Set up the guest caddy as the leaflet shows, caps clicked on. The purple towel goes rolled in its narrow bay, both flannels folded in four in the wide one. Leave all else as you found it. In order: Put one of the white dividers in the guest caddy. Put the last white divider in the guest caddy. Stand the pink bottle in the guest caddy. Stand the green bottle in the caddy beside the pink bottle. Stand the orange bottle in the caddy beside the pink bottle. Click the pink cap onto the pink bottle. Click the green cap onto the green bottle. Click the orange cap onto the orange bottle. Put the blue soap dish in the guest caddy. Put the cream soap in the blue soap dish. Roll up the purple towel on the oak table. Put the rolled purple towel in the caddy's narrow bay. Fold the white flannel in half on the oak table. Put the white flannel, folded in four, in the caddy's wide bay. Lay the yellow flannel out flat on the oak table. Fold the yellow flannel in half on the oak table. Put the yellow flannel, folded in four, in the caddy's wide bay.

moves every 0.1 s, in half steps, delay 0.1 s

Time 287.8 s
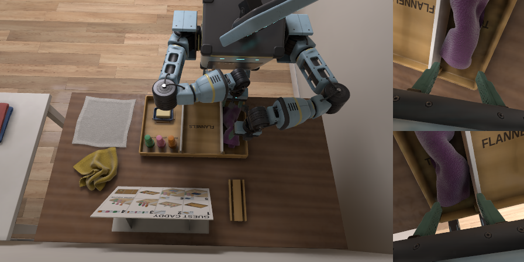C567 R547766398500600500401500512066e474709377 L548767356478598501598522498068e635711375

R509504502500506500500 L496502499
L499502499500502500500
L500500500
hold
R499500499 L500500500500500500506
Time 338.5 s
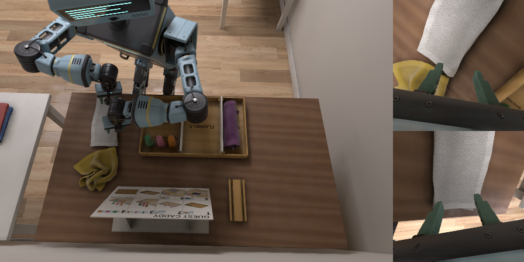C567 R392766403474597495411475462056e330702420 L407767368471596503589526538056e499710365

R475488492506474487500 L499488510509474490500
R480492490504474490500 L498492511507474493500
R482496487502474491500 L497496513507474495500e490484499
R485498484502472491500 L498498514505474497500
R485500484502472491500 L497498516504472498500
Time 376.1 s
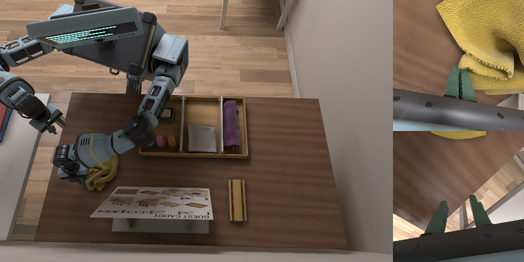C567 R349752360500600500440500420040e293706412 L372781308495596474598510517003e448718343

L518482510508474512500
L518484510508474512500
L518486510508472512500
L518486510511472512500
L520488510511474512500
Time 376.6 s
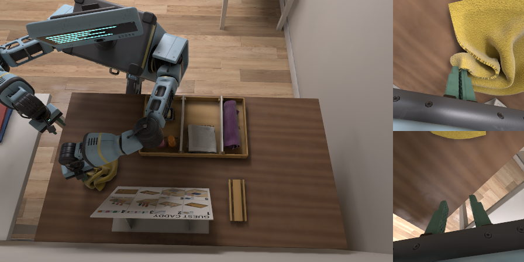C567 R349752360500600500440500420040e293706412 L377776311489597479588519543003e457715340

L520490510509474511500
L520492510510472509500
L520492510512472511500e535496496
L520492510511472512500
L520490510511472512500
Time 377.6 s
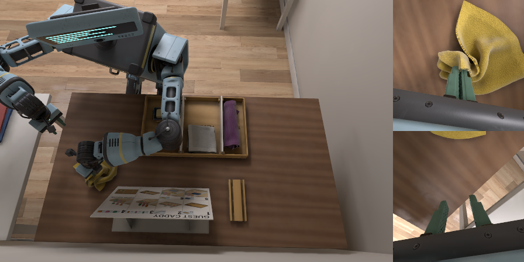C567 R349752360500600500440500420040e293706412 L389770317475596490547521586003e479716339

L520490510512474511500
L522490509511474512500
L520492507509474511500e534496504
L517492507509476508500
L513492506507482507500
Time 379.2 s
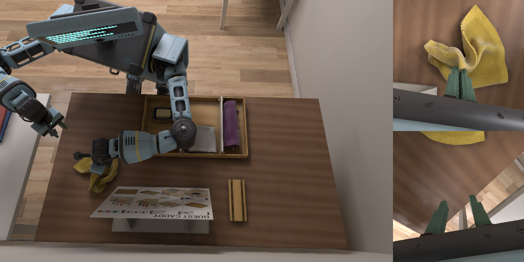C567 R351757355502600499440500420040e296708409 L395767320466594493516514598003e490717340

R520534459496502496500
R520536459496502496500
R522536458496500496500
R522536458496500496500
R520534459496502496500
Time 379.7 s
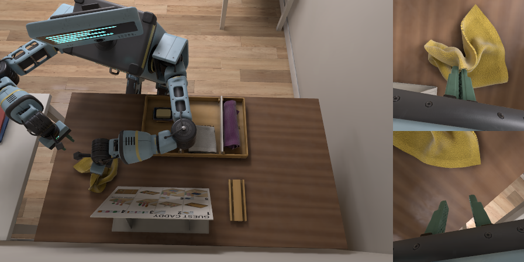C567 R357767343506600496439500421040e302715402 L395767320466594493516514598003e490717340

R520534459494502495500
R520534459494502495500e523516480
R519534461496502496500e526514480
R518530462496500496500
R515522471
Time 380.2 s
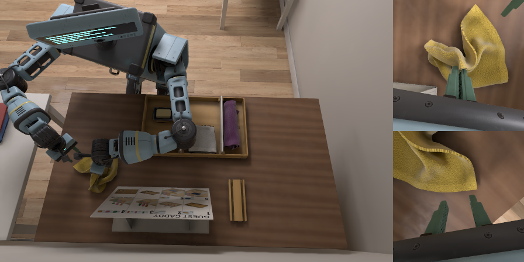C567 R363776332510599492438500422040e309720397 L395767320466594493516514598003e490717340

R509516484499502499500
R504506493499502499500
R500502497
hold
hold
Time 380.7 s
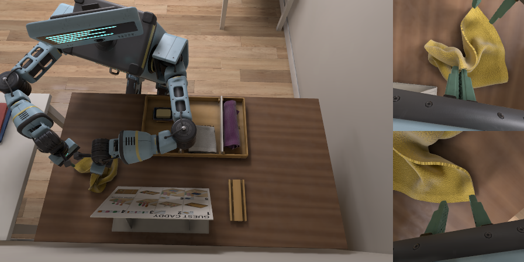C567 R364778330511599491437500422040e311721395 L395767320466594493516514598003e490717340

R501502499
R503508497
R505514494500498500500
R508518491
R509520490500498500500
R508522491
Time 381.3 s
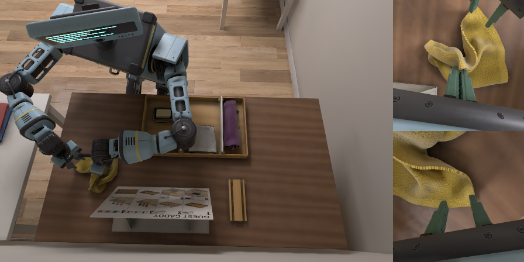C567 R365781328511599491438500422040e312723394 L395767320466594493516514598003e490717340

R502520494
R503514497
R501512499
R500512500
R500510500
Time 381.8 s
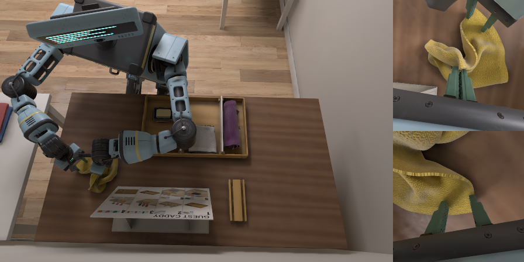C567 R366786327511599491438500421040e314726393 L395767320466594493516514598003e490717340

R500506500
hold
R500504500500498500500
hold
hold
R500504500500500500492
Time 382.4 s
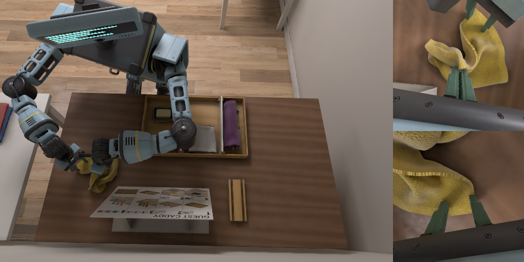C567 R366786327511599491439500421040e314726393 L395767320466594493516514598003e490717340

hold
hold
hold
R499504501500500500496
hold
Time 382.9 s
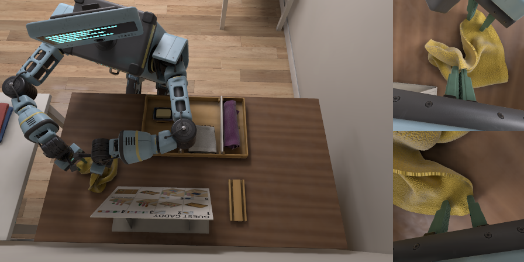C567 R366786327511599491439500421029e314726393 L395767320466594493516514598003e490717340

hold
R499504499500500500494
hold
hold
hold
R500504500500500500496
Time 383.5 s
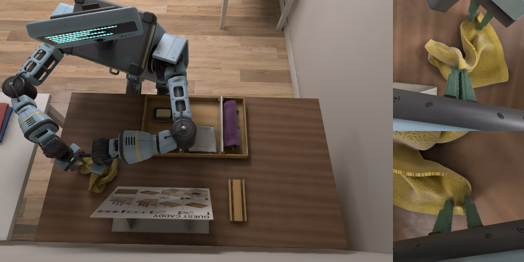C567 R366786327511599491439500421023e314726394 L395767320466594493516514598003e490717340

hold
R499504501500500500494
hold
hold
R500506500500500500493
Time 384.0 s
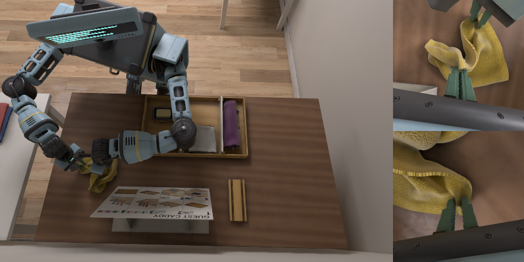C567 R366786327511599491439500421014e314726394 L395767320466594493516514598003e490717340

R500506500500500500493
hold
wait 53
R499496501500498500500 L501494501
R496486504500496500500 L503486503501498499500
R492468506501490499490e492480503 L506472505504496496500
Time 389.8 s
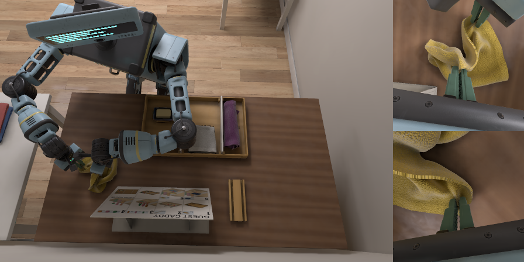C567 R366786327511599491439500421006e314726394 L396767320466594493516514598003e490717340

R488452508503486500500e489468504 L509462508505498494500
R485444508501486501500 L510456509505498494500
R485442508500484500500 L512454511505496494500
R485438505501484499500 L510450509507496495500
R486444509503484500500 L511454512508496494500e497468503
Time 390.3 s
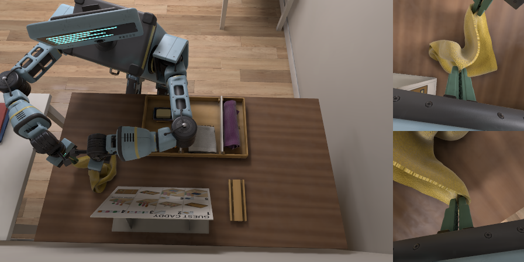C567 R362773329512599493449500414005e311719395 L398756322470595495514509599003e490711340

R485444511500484500500 L511454512505496494500
R485444514500484500500 L509454516504498496500
R488444516501484499500 L511454521505498494500
R490442518501484499500 L513452525504496496500
R489444522501484499500 L513452528504496496500
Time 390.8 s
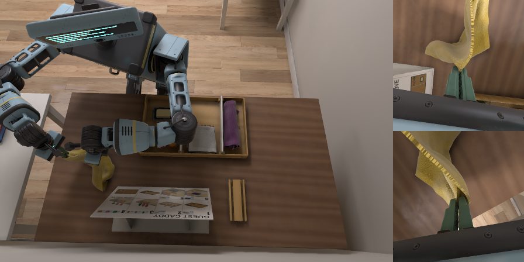C567 R358756333514599496464501407004e307711398 L401742327476597500511503599003e490703341

R489446525500484500500e485468516 L513452530503496497500
R492448527499484499500 L511452533503496497500
R492446527499484499500 L512452535501496496500
R490450529501484499500 L512454535501496496500
R492446527501484499500 L512450538
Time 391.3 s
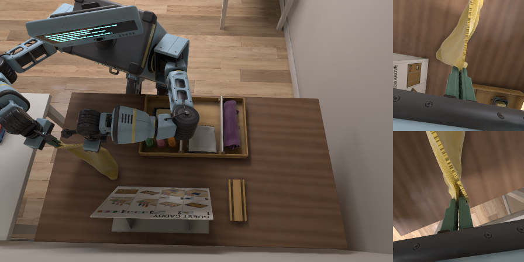C567 R356742339515599497477501403004e304705402 L405730335479598500507501600003e491697343

R493450529500486500500 L512454538503498497500
R491450532499486499500 L512454538501496496500e502466513
R491454537499486499500e484480521 L511458542500496497500
R494460543501488499500e484476524 L511464547501496499500
R496466547500490500500e480486525 L512468553501498499500
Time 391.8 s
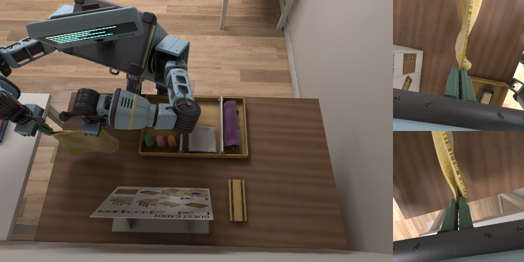C567 R354728348517599498491500400004e300700406 L408718346481598500504501600003e491689345

R497478551501492501500e480496522 L510478555
R496488555e476494530 L506486556501500499500
R496496558 L506494559
R498498562 L507496562
R499500561 L507496562
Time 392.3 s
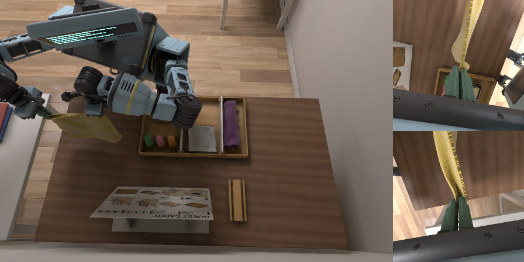C567 R353722365517598499497500400004e292697416 L410712363482598500503500600003e492683348

R498502560 L507498562
R498504560503500500500 L505500561e496476510
R498504562 L505500561
R498502562 L508498560
R498502560 L508500560
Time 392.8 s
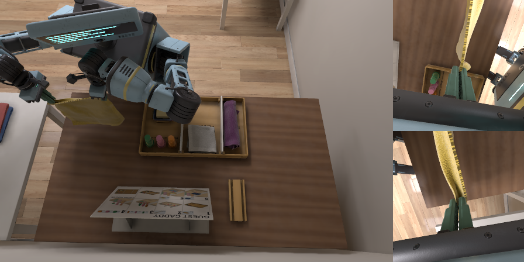C567 R354722382518598499498500400004e286698425 L411712380482598500503500600003e490677350

R498502554 L506500556
R497504540 L505498539
R497502524 L504498525e489496501
R496502510 L505500512e491502498
L503500503
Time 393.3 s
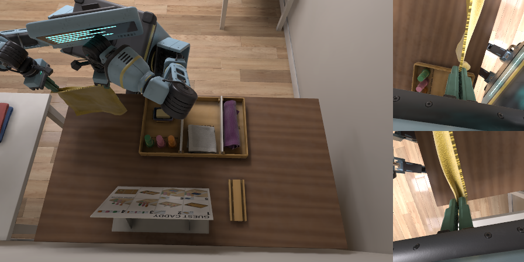C567 R354722393518598499498500400004e284698429 L412712391482598501503500600003e487675351

hold
hold
hold
hold
hold
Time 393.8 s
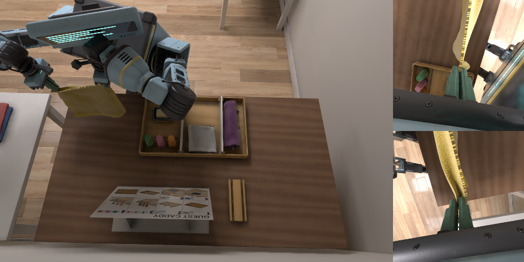C567 R354722393518598500498500400004e284698430 L412712391482598501503500600003e486675351

hold
hold
hold
hold
hold
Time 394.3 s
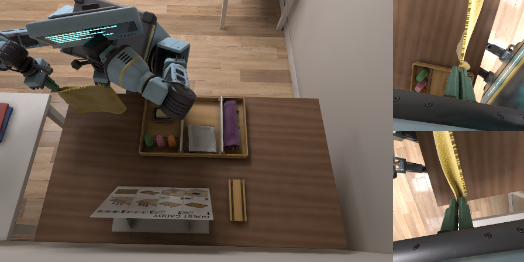C567 R354722393518598500498500400004e284698430 L412712391482598501503500600003e486675351

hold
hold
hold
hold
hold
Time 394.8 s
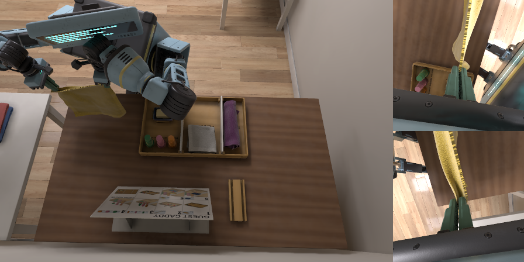C567 R354722393518598500498500400005e284698430 L412712391482598501503500600003e486675351

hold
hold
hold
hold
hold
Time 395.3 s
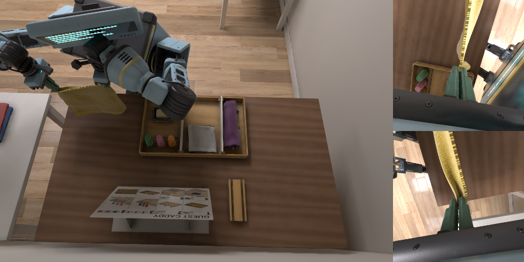C567 R354722393518598500498500400005e284698430 L412712391482598501503500600003e486675351

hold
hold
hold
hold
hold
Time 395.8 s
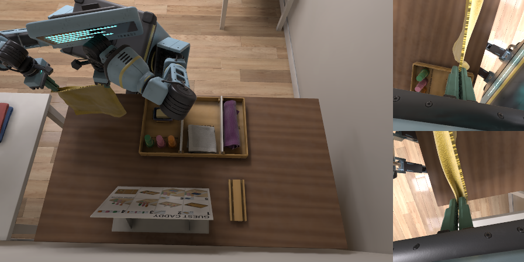C567 R354722393518598500498500400005e284698430 L412712391482598501503500600003e486675351

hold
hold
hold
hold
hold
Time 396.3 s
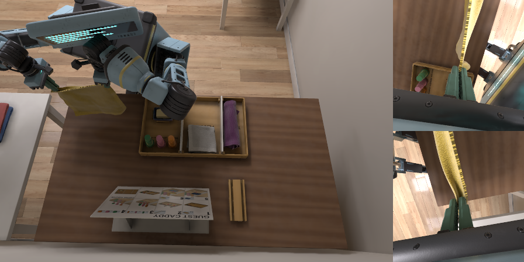C567 R354722393518598500498500400004e284698430 L412712391482598501503500600003e486675351

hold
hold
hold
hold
R496508504503500503500 L502504504503500500500
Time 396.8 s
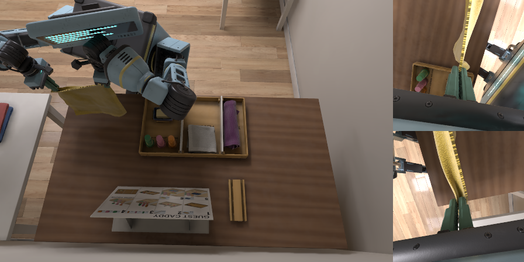C567 R354722393518598500498500400004e284698430 L412712391482598501503500600003e486675351

R496516510507500501500 L502510510507500498500
R496526520514500502500e496506504 L503522518513502498500
R496536523517498502500 L501532523517504499500
R495542509514498502500 L501538508514502499500
R495544490 L501540490
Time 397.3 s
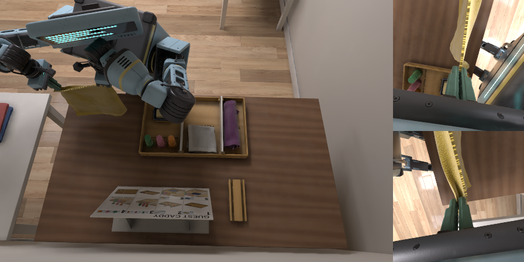C567 R354728397519598509500509400004e283701430 L412718395483598510504490599003e486680348

R495540472500502503500 L501534472500500500500
R495532461493502502500 L502528459494500500500
R494530455490502502500 L503526454490500499500
R496528454490504502500 L501526453490498499500
R496528454492504503500 L501526453490498499500
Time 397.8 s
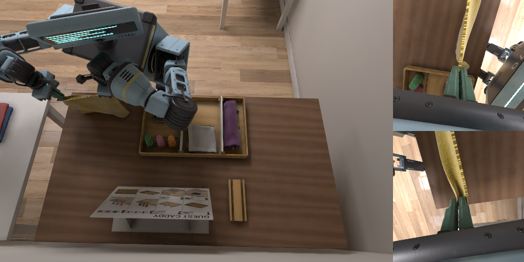C567 R354737388519598506499506400004e284706426 L412727386483598507504494600003e489686346

R494528455492502503500e505508488 L501526453490498499500e515512498
R494530455492502503500e504508490 L503528454493498499500e517512499
R495530458493502502500 L502528456493500499500
R495530458494502500500 L502528456494500500500
R495532458496502502500 L502528456496498499500
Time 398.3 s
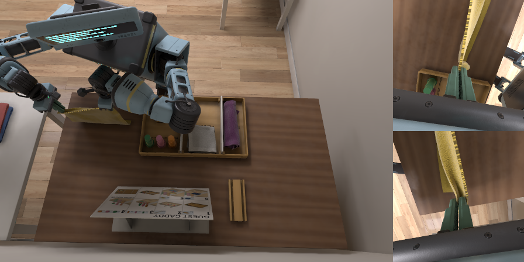C567 R354743377518598499498500400004e285708423 L411733375483598500503500600003e491690345

R495532461496504502500 L502528456496498499500
R495530461495502503500 L502530456
R495530461495502503500 L502530456496500499500
R496532459 L502530456494500500500
R495532461497502503500 L502528459
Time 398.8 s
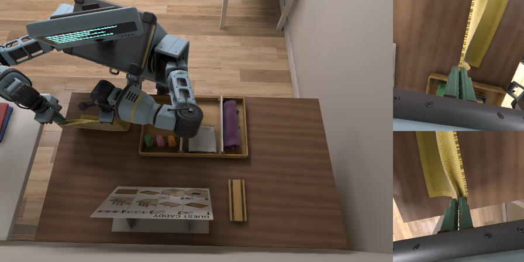C567 R353751366518598495497496400004e288713418 L411742363483598496502504600003e495697343

R495528463496502502500 L502526462496498499500
R495520472 L502520470
R495516482 L502514480
Re501496499
L504502496
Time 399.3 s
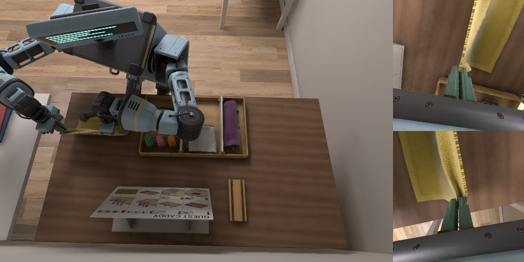C567 R353757358518598494497494400004e289715415 L411747355483598494501506600003e496701343

hold
hold
hold
R496508496 L502506494
R497512492 L502510489
R495518485500502503500 L503518479
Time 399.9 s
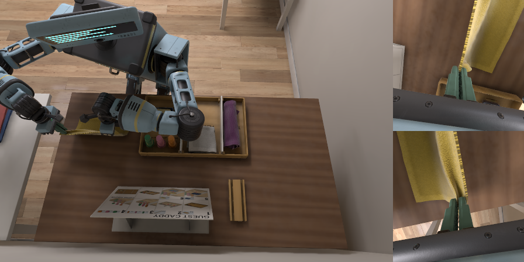C567 R353757358518598493497494400004e290715415 L411748354482598494501506600003e496701343

R496524480 L504526471
R496528478500502503500 L502532467500500497500e501512499
R496528478499502504500 L502534467e501512499
R496530478 L502532467e503516497
R496530478502502504500 L502532467500500497500e504516498
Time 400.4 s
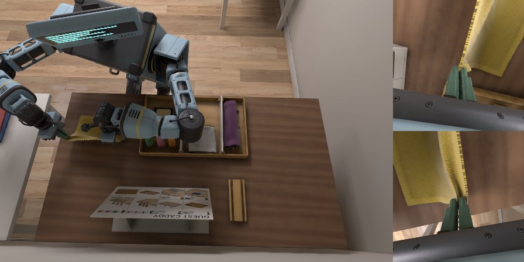C567 R353763353517598493497494400004e292718412 L410755347483598494502506600003e497705342

R497528476 L504534466
R494530476 L502534464
R496530478500500503500 L502532467501500499500
R496530478 L502534467500500497500
R496528478 L504534466
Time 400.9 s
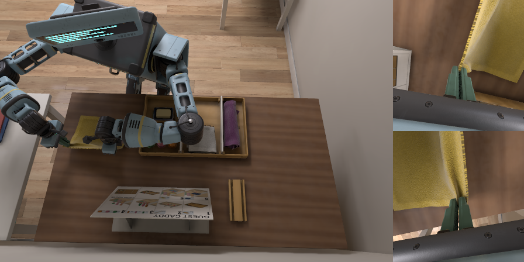C567 R353770347516599494497495400004e296721408 L410764338485599495502505600003e496710341

R496528478500502503500 L502534467500500497500
R496526480502502504500 L502532470
R496524483 L503532473501500499500
R498522485502500504500 L503528476501500499500
R496520486 L504526477
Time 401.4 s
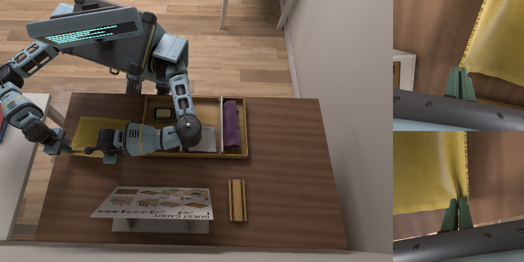C567 R353776342515599495497496400004e298724406 L410771331486599496502504600003e495714341

R498518487502502504500 L504528477501500496500
R496518489502502504500 L503528479
R496520489502500504500 L502528480501500499500
R496520489503500503500 L503528481501500499500
R496518489 L504526480503500497500e491506498
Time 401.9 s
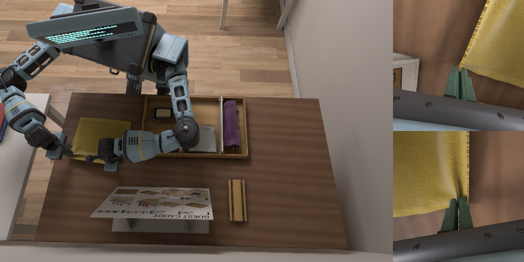C567 R353781338513599497497498400004e302726402 L410779326487599498502502600003e493718340

R496518489502500504500e512498489 L503526479e491506498
R496518489502500504500 L503526479501500499500e493510499
R496514489503502503500 L503524481501500499500
R497514492503502503500 L505522486
R497510495 L504514490500500497500
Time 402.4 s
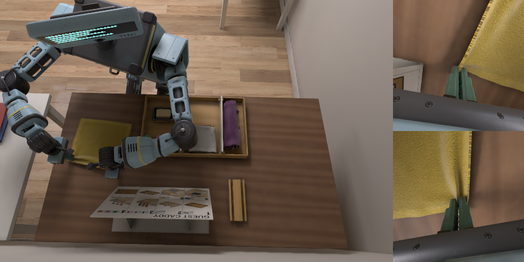C567 R353785335512599500497500400004e305726400 L410785321489599501503500600003e490720340

hold
hold
hold
R496502499500500503512 L504502496500500500513
R496498499500500503520 L504500496500500500521
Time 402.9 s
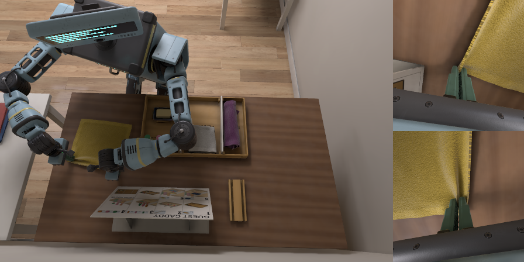C567 R353785335511599500497500400004e306726400 L410786320489599501503500600003e490721340

R500496500 L501496499
R500496500
R500496500 L500496500
R500496500 L500496500
L500496500
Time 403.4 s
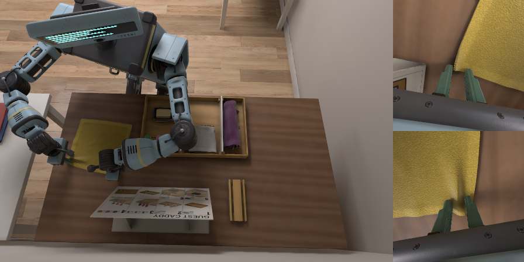C567 R353784335510599500497500400024e306726399 L410785320489599501503500600024e490720340

hold
R500500500
hold
R500498500500500500506 L500498500500500500506
R500490500500502500500 L500490500499502499500
R501478501500504500517 L499478501500504497522
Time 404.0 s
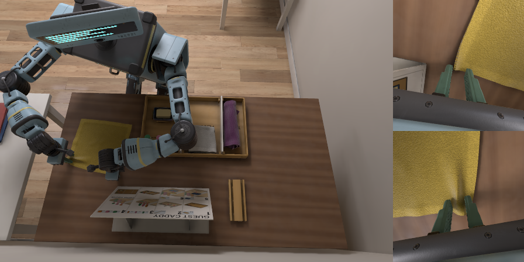C567 R353783335510599500497500400030e305725399 L410784320489599500503500600030e490720340

R509466508500512503500 L492466503500512497500
R514462515502520504500 L488462505500520497500
R517472520502526504500 L485470505498526496500
R518484524503530503500 L482482505498530496500
R519492527503530503500 L482492505498530496500
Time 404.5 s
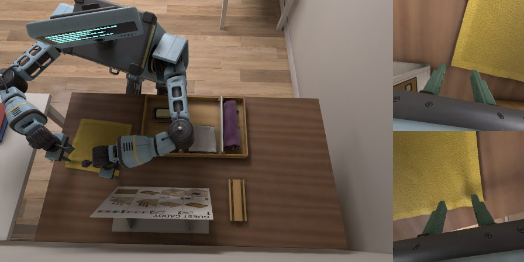C567 R356776339507600499480500402046e305721400 L408776321493600501520501598047e486716339

R520494529502530504500 L480494504500530497500e473490497
R520494529502530504500 L482494505500530497500
R520494529503530503500e500488500 L482494505497530497500
R520494529503530503500 L482496505497530497500
R520494526500530503500 L480494504500530497500
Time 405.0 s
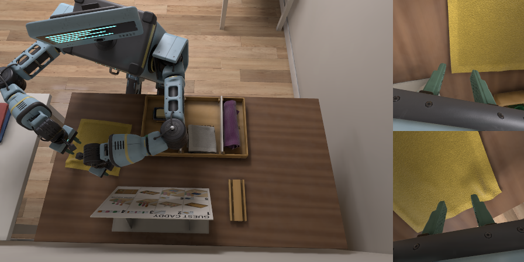C567 R362774346504600499452501412046e304719400 L402774322496600501548501588047e479714339

R520494526500530503500 L479494506500530497500
R519494527503530503500 L481494507497530497500
R520494529503530503500 L482496505497532497500
R521496527500530503500 L482498505500532497500
R521498524500532503500 L481500507501530499500
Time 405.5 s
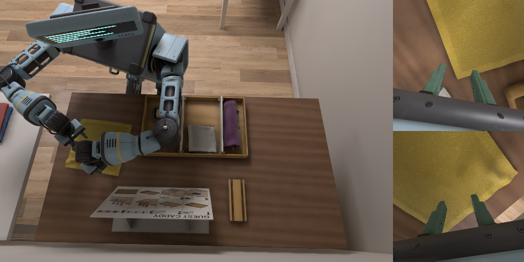C567 R367772354501600500429500430046e305718400 L397773324499600500572500570047e473714339

R521500521501532501500 L479500508500530500500
R523502523501530501500 L479500508499530499500
R520502523500530500500e504496496 L481502510499530499500e482492503
R518504522500530500500e503496497 L481504510500530500500
R521504521501530499500e508500494 L481504510500530500500
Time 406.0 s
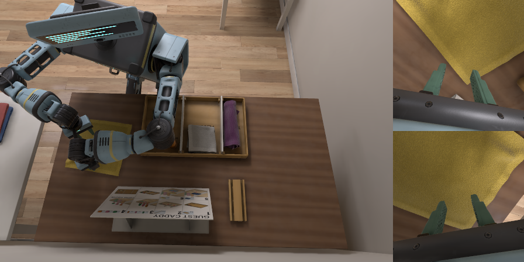C567 R373772360500600500413499451046e306718398 L392773326500600500587500549047e468714339

R522504520501530499500 L479504511501530501500
R521504521500530500500 L479504511501530501500
R521504521500530500500 L478504510500530500500
R521504521500532500500 L478504510500532500500
R521504521500532500500 L481504510500532500500
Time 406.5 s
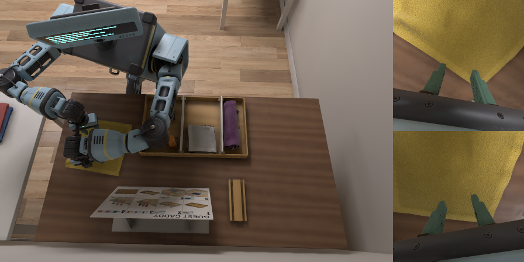C567 R378773365500600500402500479046e308719397 L386774329500600500598500521047e463715339

R522504520500530500500 L481504510500530500500
R521504519500528500500 L481504510500528500500
R517504517500526500500 L482504508500526500500
R512504513500520500500 L486504507500520500500
R509502508500514500500 L493502505500512500500
